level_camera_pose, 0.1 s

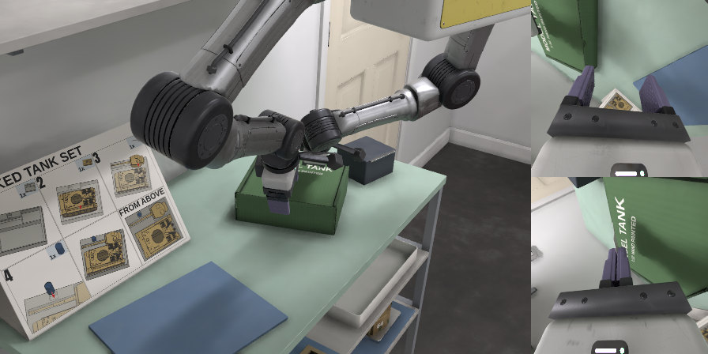R 122 683 1321, -1 70 72, -12 71 -69, 0. L 43 623 1043, 10 91 40, -22 41 -88, 72. Base. Camera 832, 0 49 87, 100 -1 0
R531671580499570572488571431000 L511656511510591540478541412072 B500500500

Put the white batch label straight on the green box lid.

R520670575511577563482563425000
